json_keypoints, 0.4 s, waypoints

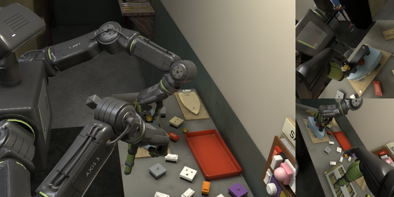R 377 -274 213, 0 1 -100, 82 57 0, 96, tips 15 -12 123, 23 106 124, 6 106 125, -10 40 66, -21 39 60. L 437 15 130, 0 0 -100, 93 -37 0, 18, tips 15 -29 125, 24 -63 126, 6 -62 126, -10 -40 66, -22 -39 60. Base. Camera 271 -856 782, 15 82 -55, 99 -16 3
{"right": {"points": [377.0, -275.0, 332.8, 329.1, -307.4, 212.8, 424.3, -241.2, 212.9], "thumb": [15.0, -12.3, 123.0], "index": [23.2, 105.5, 124.3], "middle": [5.9, 106.3, 125.3], "ring": [-9.7, 39.9, 66.4], "little": [-20.9, 38.7, 59.9]}, "left": {"points": [436.6, 15.7, 249.5, 454.4, 8.2, 129.5, 418.7, 22.5, 129.5], "thumb": [14.8, -28.9, 124.8], "index": [23.7, -62.9, 125.6], "middle": [6.1, -61.8, 126.2], "ring": [-9.9, -40.0, 66.3], "little": [-21.6, -38.7, 59.9]}, "base": [0.0, 0.0, 0.000]}

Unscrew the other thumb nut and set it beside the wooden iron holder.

{"right": {"points": [377.5, -274.5, 332.5, 329.4, -306.9, 212.5, 424.7, -240.7, 212.5], "thumb": [14.9, -12.0, 123.1], "index": [23.3, 105.6, 124.3], "middle": [5.5, 106.3, 125.3], "ring": [-9.8, 39.9, 66.7], "little": [-21.2, 38.9, 60.3]}, "left": {"points": [437.5, 15.8, 248.9, 447.3, 19.3, 128.9, 427.5, 12.6, 128.9], "thumb": [16.9, -45.6, 119.3], "index": [22.8, -51.4, 122.6], "middle": [6.1, -55.5, 122.2], "ring": [-9.9, -40.0, 63.3], "little": [-20.4, -38.9, 56.5]}, "base": [-0.1, 0.1, 0.000]}
